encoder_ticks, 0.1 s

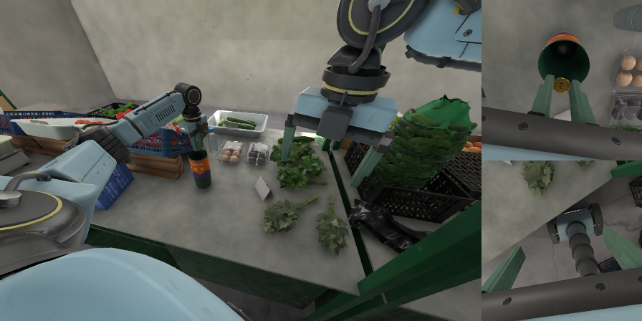R joints 113 5 -86 92 -67 95 -92, 353 56 425, 0 0 -100, 0 -100 0, 110. L joints 53 62 -39 78 71 -104 -75, 458 511 238, -1 -1 -100, 99 15 -1, 23. Torso joints 389. Camera 92 48 613, 65 44 -63, 56 -83 0
3336,2107,1067,3092,1289,3126,1006,110,2653,2759,1610,2938,2854,867,1192,23,389

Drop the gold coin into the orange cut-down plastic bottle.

3336,2107,1067,3092,1289,3126,1006,110,2655,2759,1609,2927,2849,870,1181,18,389
